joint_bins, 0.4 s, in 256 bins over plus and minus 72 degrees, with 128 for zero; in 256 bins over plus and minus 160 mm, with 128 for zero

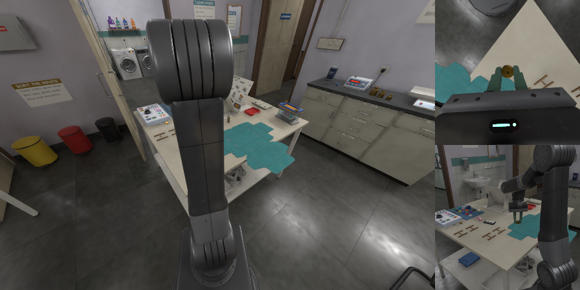R joints -9 18 92 0 70 -160, 471 3 231, 0 0 -100, 19 98 0, 23. Torso joints 443. Base. Head -4 40. Camera -85 -5 674, 76 -5 -64, -7 -100 0

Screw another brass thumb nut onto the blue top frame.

128 128 128 128 128 128 0 128 149 42 136 128 128
